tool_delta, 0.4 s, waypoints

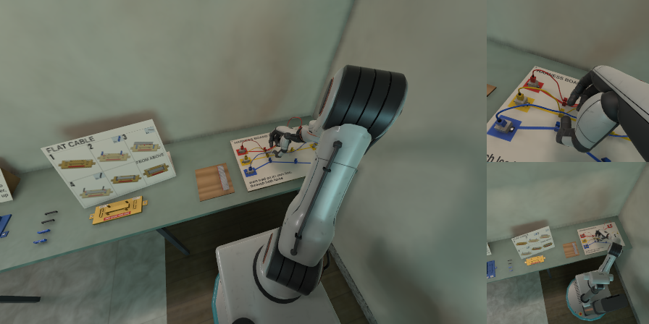R 151 695 625, -36 93 -7, -22 -1 97, 13, tips 24 42 154, 25 91 157, 9 62 105, -14 57 94, -30 55 84. Base. Camera 1580, 0 78 62, 100 0 0

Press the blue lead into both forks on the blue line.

R487504521501504496501t500501500i500499499m500500500r500500500l500500500 B500500500
